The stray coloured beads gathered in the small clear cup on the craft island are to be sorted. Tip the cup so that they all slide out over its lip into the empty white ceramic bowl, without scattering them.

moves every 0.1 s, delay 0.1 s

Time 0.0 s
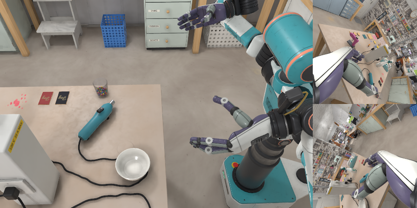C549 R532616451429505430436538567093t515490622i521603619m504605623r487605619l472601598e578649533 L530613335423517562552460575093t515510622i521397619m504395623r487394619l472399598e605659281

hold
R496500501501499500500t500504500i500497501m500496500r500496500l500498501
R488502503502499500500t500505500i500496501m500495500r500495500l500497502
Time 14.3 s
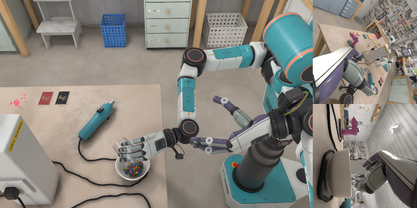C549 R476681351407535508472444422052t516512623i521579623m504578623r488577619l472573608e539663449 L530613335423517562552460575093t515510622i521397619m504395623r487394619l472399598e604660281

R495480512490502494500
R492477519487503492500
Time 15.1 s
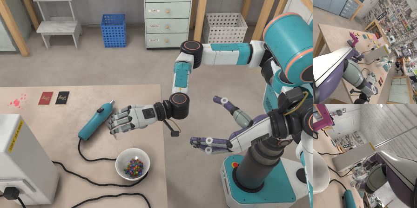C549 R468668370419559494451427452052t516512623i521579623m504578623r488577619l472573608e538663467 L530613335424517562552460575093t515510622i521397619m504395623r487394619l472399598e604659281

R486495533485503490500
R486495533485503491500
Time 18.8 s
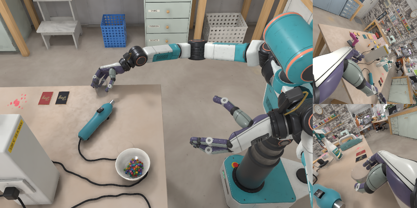C549 R437692442464547419409501541058t517509623i521582623m504581623r488579619l472575608e551686502 L530613335423517562552460575093t515510622i521397619m504395623r487394619l472399598e605659281

Rt499493499i500510499m500511500r500513500l501513497
Rt499493499i500510498m500511499r500513500l500515495
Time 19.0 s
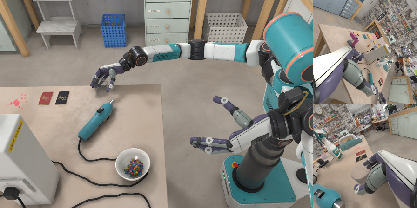C549 R437692442465547419409501540068t516504622i521588623m504587624r488586620l472581606e551686502 L530613335423517562552460575093t515510622i521397619m504395623r487394619l472399598e605659281

Rt499495500m500508500r500509500l500510497
Rl499507497
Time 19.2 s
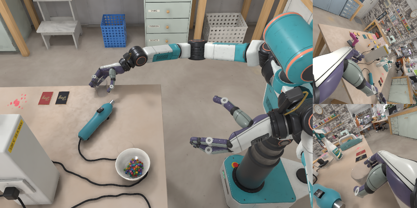C549 R437692442465547419409501540079t516500622i521594622m504593623r488594620l472591604e551686502 L530613335423517562552460575093t515510622i521397619m504395623r487394619l472399598e605659281

Rm500502500
hold
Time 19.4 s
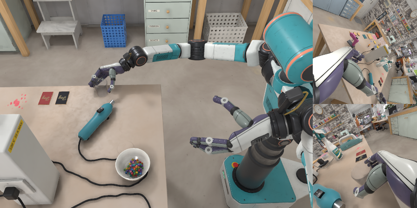C549 R437692442464547419409501540083t515498622i521596621m503596623r488597620l472595602e551686502 L530613335423517562552460575093t515510622i521397619m504395623r487394619l472399598e605659281

R501499501
R501498503
R503495507
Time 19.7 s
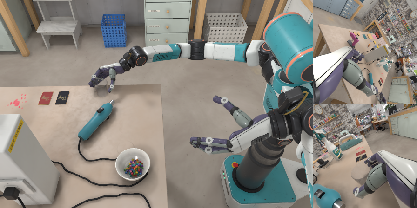C549 R437692442464547419409500540083t515498622i521596621m503597623r488597620l472595602e551686503 L530613335423517562552460575093t515510622i521397619m504395623r487394619l472399598e605659281

R506491513
R509485520e508492518
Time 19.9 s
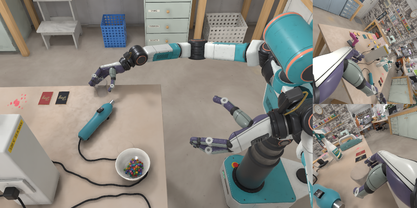C549 R438691444464547419409501541083t515498622i521596621m503597623r488597620l472596602e553685505 L529613335423517562552460575093t515510622i521397619m504395623r487394619l472399598e605659281

R512479526e511489522
R514473530e513488523
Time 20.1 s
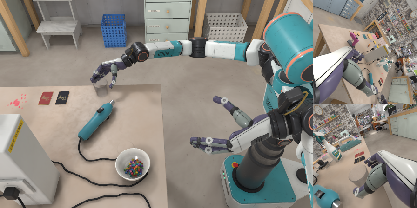C549 R439689448464547419409500541083t515498622i521596621m503597623r488597620l472596602e554684507 L530613335423517562552460575093t515510622i521397619m504395623r487394619l472399598e604659281

R514468530e513487521
R513467528e510486517
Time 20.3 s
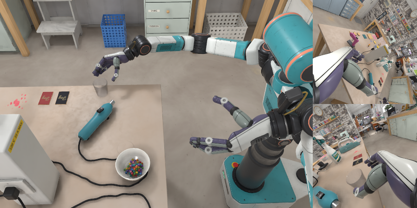C549 R443681456464547419409500541083t515498622i521596621m503597623r488597620l472596602e558680514 L530613335424517562552460575093t515510622i521397619m504395623r487394619l472399598e604659281

R511465524e508485514
R509469519
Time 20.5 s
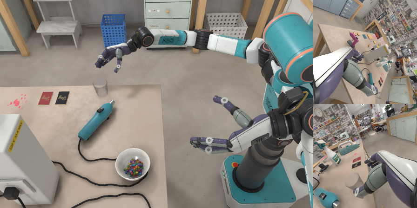C549 R445674462464547419409500541083t515498622i521596621m503597623r488597620l472596602e560677518 L530613335423517562552460575093t515510622i521397619m504395623r487394619l472399598e604659281

R506478512
R503487506
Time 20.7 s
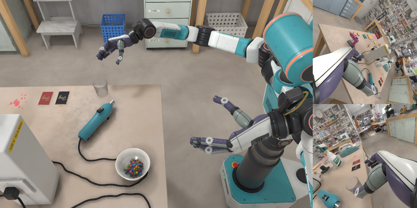C549 R447668466464547419409501541083t515498622i521596621m503597623r488597620l472596602e560675519 L529613335423517562552460575093t515510622i521397619m504395623r487394619l472399598e604659281

hold
hold
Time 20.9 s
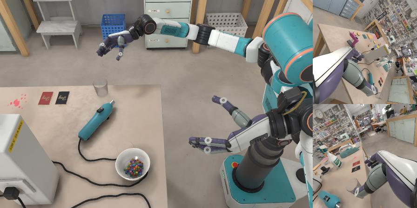C549 R447666467464547419409500541083t515498622i521596621m503597623r488597620l472596602e560674519 L529613335424517562552460575093t515510622i521397619m504395623r487394619l472399598e604659281

L502499500
L500500501
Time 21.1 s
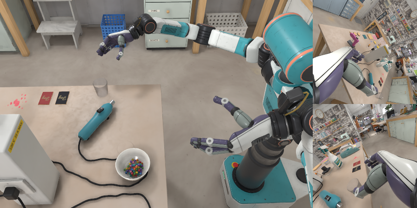C549 R448666466465547419408500540083t515498622i521596621m503597623r488597620l472596602e560674519 L530613334423517562552460575093t515510622i521397619m504395623r487394619l472399598e605659281

L499500501
hold
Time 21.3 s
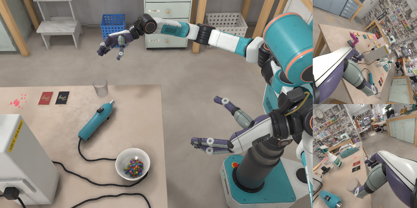C549 R447666466465547419409501540083t515498622i521596621m503597623r488597620l472596602e560674519 L530613334423517562552460575093t515510622i521397619m504395623r487394619l472399598e605659281

hold
L501499500
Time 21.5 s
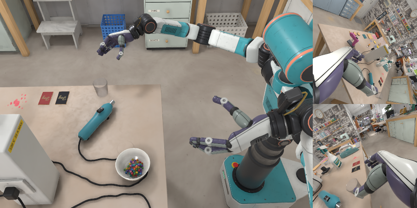C549 R448666467464547419409501541083t515498622i521596621m503597623r488597620l472596602e561674519 L529613335424517562552460575093t515510622i521397619m504395623r487394619l472399598e604660281

L501500499
R500499499
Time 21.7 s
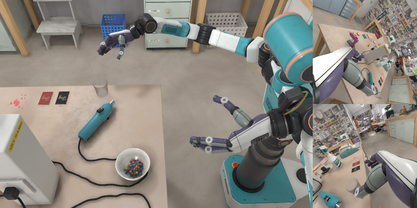C549 R448666467464547419409501541083t515498622i521596621m503597623r488597620l472596602e561674519 L529613335424517562552460575093t515510622i521397619m504395623r487394619l472399598e604659281

R501499500 L501499499
L500499500
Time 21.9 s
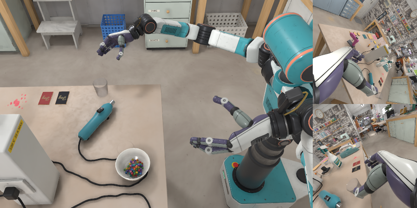C549 R448666466465547419409501540083t515498622i521596621m503597623r488597620l472596602e560674519 L530613335423517562552460575093t515510622i521397619m504395623r487394619l472399598e604660281

hold
hold
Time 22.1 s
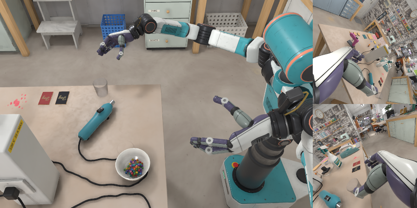C549 R448666466465547419409500540083t515498622i521596621m503597623r488597620l472596602e560674519 L530613335423517562552460575093t515510622i521397619m504395623r487394619l472399598e604659281

hold
hold
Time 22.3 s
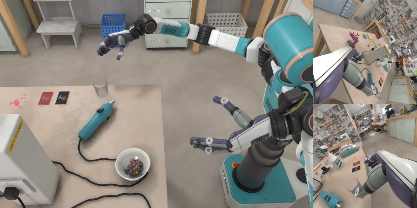C549 R448666466465547419409500540083t515498622i521596621m503597623r488597620l472596602e560674519 L530613335423517562552460575093t515510622i521397619m504395623r487394619l472399598e604659281

hold
hold
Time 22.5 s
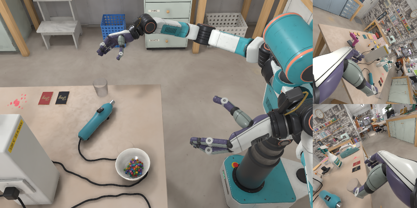C549 R448666466465547419409500540083t515498622i521596621m503597623r488597620l472596602e560674519 L530613335423517562552460575093t515510622i521397619m504395623r487394619l472399598e604659281

hold
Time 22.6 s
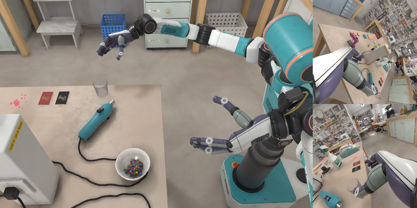C549 R448666466465547419409501540083t515498622i521596621m503597623r488597620l472596602e560674519 L530613335423517562552460575093t515510622i521397619m504395623r487394619l472399598e604659281

hold
hold
hold
hold
hold
hold
hold
hold
R501499501
hold
hold
hold
hold
R502499500
R500500499
R499500498
hold
hold
hold
hold
R501499502
L500500501
hold
L501499500
hold
R500500500
hold
hold
hold
hold
hold
hold
hold
hold
R501499500
hold
L500500500
hold
hold
hold
L502499500
hold
hold
R501499501
R500500502
R500500502
L501499500
hold
hold
hold
R499499498 L502500499
hold
R499499498 L500500499
R500500500
R501500501 L501499500
L501499500
hold
hold
hold
hold
hold
hold
hold
R501499500
hold
hold
R500499500
hold
R501499500
hold
hold
hold
hold
R500500499
R500500498 L500500499
hold
hold
hold
R501498500
R500500502
L500500501
R501499501
L500499500
R500499500
L501500500
hold
hold
L500499500
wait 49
done
